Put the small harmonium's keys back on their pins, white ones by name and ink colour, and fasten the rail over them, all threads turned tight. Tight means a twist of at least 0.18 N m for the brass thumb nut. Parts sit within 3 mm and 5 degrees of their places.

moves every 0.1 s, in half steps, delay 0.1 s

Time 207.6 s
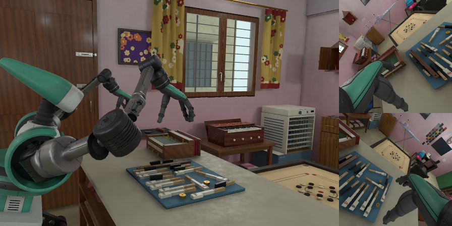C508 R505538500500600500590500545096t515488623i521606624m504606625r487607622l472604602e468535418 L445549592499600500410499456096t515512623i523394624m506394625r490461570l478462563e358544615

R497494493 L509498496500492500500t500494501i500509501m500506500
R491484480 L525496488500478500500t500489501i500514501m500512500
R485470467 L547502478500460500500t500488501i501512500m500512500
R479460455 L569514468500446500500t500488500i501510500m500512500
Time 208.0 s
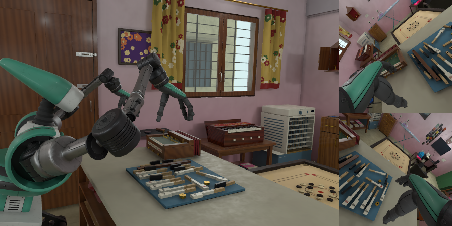C508 R503536498500600500590500545096t515488623i521606624m504606625r487607622l472604602e468534417 L449549591499600499415499447083t515504624i523407626m506403625r490460566l479461560e362543614

R477456451 L585530460500432500500t500488500i500511500m500512500e604458462
R478456453 L596542455502422499500t500487500i500511500m500512500e612434436
R481468460 L602548454502416499500t500488500i500511500m500512500e611424412
R486480469 L602548454501416497500t500489500i500512500m500512500e612428390
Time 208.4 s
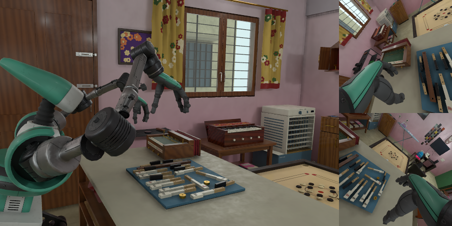C508 R498526487500600500590500545096t515488623i521606624m504606625r487607622l472604602e464533412 L470557582499600499459499409050t515486624i524422626m506420625r490460566l479461559e388529601

R491494482 L593546458501422497500t500490500i500513500m500512500e605448380
R497496493 L581536466501432497500t500491500i500506500m500512500e594470381
L561526474501448497500t500490500i500506500m500505500e577498404
L542514480501464497500t500497500m500505500
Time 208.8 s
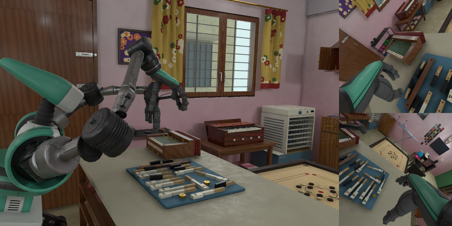C508 R497525485500600500589500545096t515488623i521606624m504606625r487607622l472604602e464533410 L487565574499600500508500400025t515474625i524434626m506434625r490460566l479461559e409522577

L524508489499480498500t500496500
Lt500497499i500503499m500503499
Lt501490497i499505498m500505498r500499498l500499498
Lt500499500i500501500m500501500r500499500l500499500
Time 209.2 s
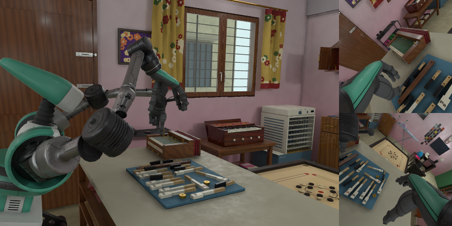C508 R497525485500600500589500545096t515488623i521606624m504606625r487607622l472604602e464533410 L490566573500600500517500401017t515470624i524438625m506437625r490460566l479461559e413524572

Li500498501m501498501r500500501l500500501
hold
L500500500 B500499500
B500495500
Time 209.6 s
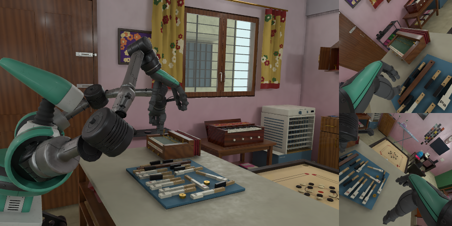C508 R497525485500600500590500545096t515488623i521606624m504606625r487607622l472604602e464533410 L490566573500600500516500401018t515470624i524437626m507437625r490460567l479461560e413524573

B500486501
B501476501
B501467501
B502460501
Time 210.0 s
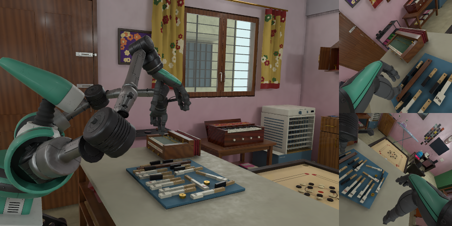C508 R500525480500600499589500545096t515488623i521606624m504606625r487607622l472604602e466533406 L493566568500600499517499401018t515470624i524437626m507436625r490460567l479461560e415524568

B502452502
B502446502
B501442502
B502439502
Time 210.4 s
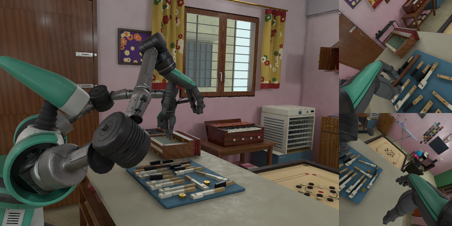C508 R510525462500600500589500545096t515488623i521606624m504606625r487607622l472604602e476533389 L502567550500600499517499401018t515470624i524437626m507436625r490460567l479461560e424524551

B502437502
R500500500 B502436502
B502437502
B502440502
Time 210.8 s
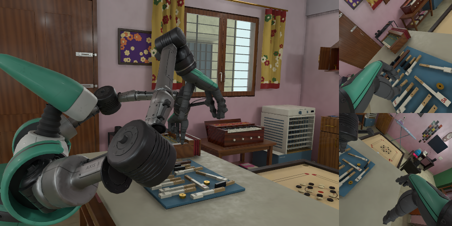C508 R523525439500600500589500546096t515488623i521606624m504606625r487607622l472604602e489533367 L515566526500600500518500402018t515470624i524437626m507436625r490460567l479461560e436524528

B502444502
B502450502
B502456502
B501464501
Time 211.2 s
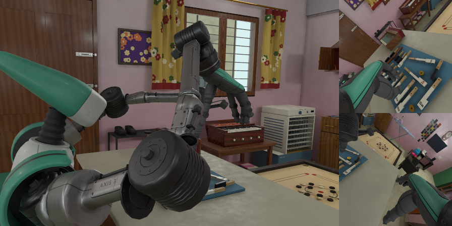C508 R534525419500600500589500546096t515488623i521606624m504606625r487607622l472604602e501533346 L526566507500600500518500402018t515470624i524437626m507436625r490460567l479461560e447524508

B501472501
B500481500
B500491500
hold
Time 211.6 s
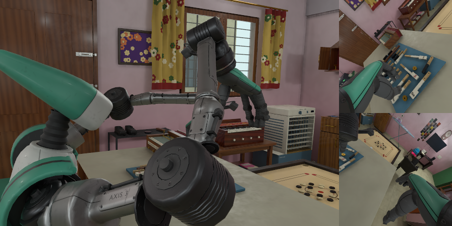C508 R540526409500600500589500546096t515488623i521606624m504606625r487607622l472604602e507533335 L531566497500600500518500402018t515470624i524437626m507436625r490460567l479461560e453524496

hold
hold
hold
hold
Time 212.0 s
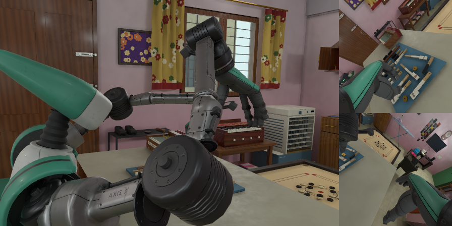C508 R539525411500600500589500546096t515488623i521606624m504606625r487607622l472604602e507533335 L530566499500600499518499402018t515470624i524437626m507436625r490460567l479461560e453524497

hold
hold
hold
hold
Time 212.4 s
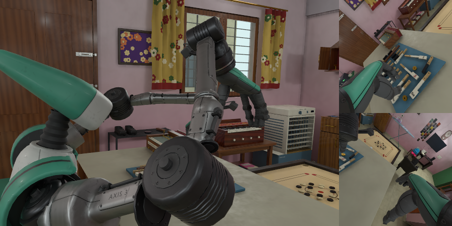C508 R539525410500600500589500546096t515488623i521606624m504606625r487607622l472604602e507533335 L530566498500600500518500402018t515470624i524437626m507436625r490460567l479461560e453524496

hold
L503516501500496500500
L504536505500490500500
L508560507500484500500
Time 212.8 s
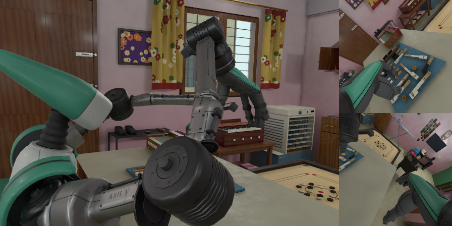C508 R539525410500600500589500546096t515488623i521606624m504606625r487607622l472604602e507533335 L531569498500600500520500402018t515470624i524437626m507436625r490460567l479461560e454525496

L512574507500480500500
L514590507500476500500
L515596508500474500500e529550486
L513590509500476500500
